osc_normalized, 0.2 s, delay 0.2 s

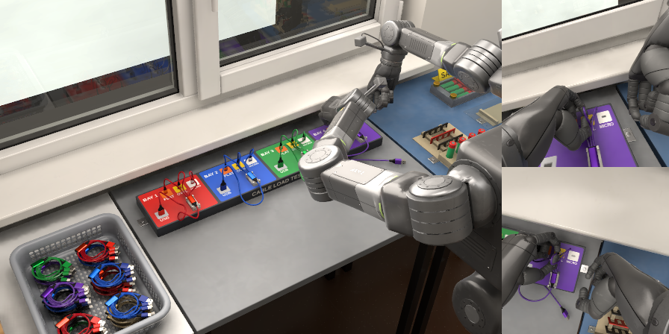R 601 -156 73, -66 42 -62, 63 -13 -76, 9, tips 18 30 106, 17 64 108, 6 43 74, -10 40 66, -21 39 59. L 651 -78 38, 13 -39 -91, -99 -16 -7, 0, tips 16 -38 107, 19 -54 109, 6 -45 63, -10 -44 55, -22 -42 51. Base. Camera -462 888 1160, 64 -38 -67, -51 -86 0

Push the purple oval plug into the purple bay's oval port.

[0.000, 0.000, 0.000, 0.000, 0.000, 0.000, 0.81, 0.000, 0.000, 0.000, 0.000, 0.000, 0.000, 0.000, 0.000, 0.000, 0.000, 0.000, 0.000, 0.000, 0.000, 0.000, 0.000, 0.007, -0.016, 0.000, 0.000, 0.000, 1.00, 0.000, 0.000, 0.000, 0.000, 0.000, 0.000, 0.000, 0.000, 0.000, 0.000, 0.000, 0.000, 0.000, 0.000, 0.000, 0.000, 0.000, 0.000]
